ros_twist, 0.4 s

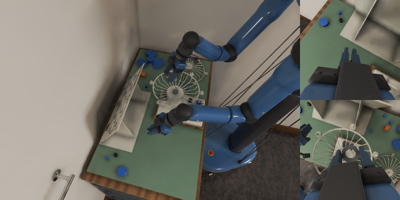R 524 115 1086, 33 18 -93, 49 -87 0, 54. L 551 384 947, 61 22 -76, 34 -94 0, 12. Base. Camera 453 770 1806, 14 -55 -82, -97 -26 0

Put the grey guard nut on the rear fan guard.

right_twist: {linear: {x: -0.114, y: 0.057, z: -0.015}, angular: {x: -0.01, y: -0.01, z: 0.04}}
right_gripper: {position: 0.044}
left_twist: {linear: {x: 0.000, y: 0.000, z: 0.000}, angular: {x: 0.00, y: 0.00, z: 0.00}}
left_gripper: {position: 0.012}
cmd_vel: {linear: {x: 0.000, y: 0.000}, angular: {z: 0.000}}
